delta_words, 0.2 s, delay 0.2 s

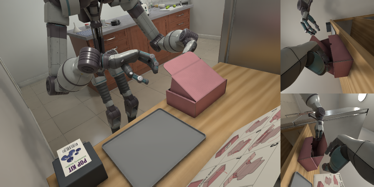R -4 318 634, 71 56 -43, 69 -44 57, 40, tips 21 26 153, 30 86 155, 6 86 154. L 246 380 757, 49 39 -78, 79 19 59, 0, tips 21 -47 152, 30 -65 153, 6 -68 154. Base. Camera 1363, -7 54 84, 99 14 0

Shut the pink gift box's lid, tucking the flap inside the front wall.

R right 4 up 45 near 2 tipaway 18 ccw 2 tipleft 1 open 11t500495500i500505500m500505500 L down 1 tipaway 0t503489497i500508497m500504499 B500500500
